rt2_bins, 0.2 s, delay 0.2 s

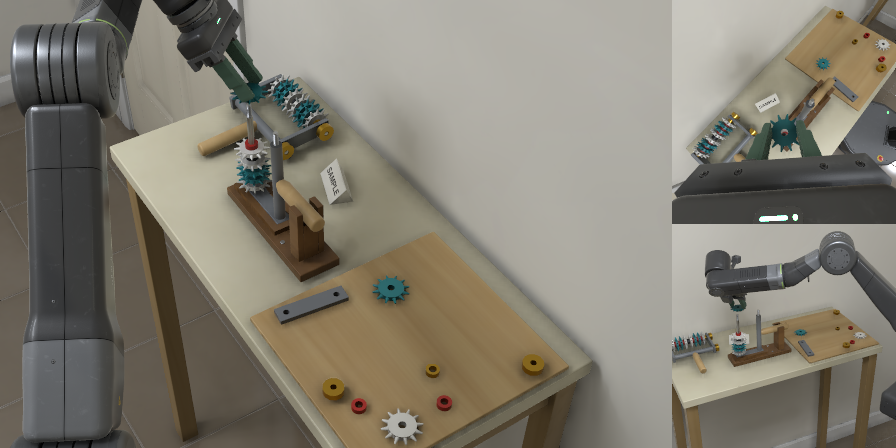R 674 285 233, 21 -50 -84, -92 -40 1, 34. Camera -207 -527 1102, 58 43 -70, 59 -80 0

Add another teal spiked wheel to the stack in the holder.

0 128 128 126 128 128 128 252
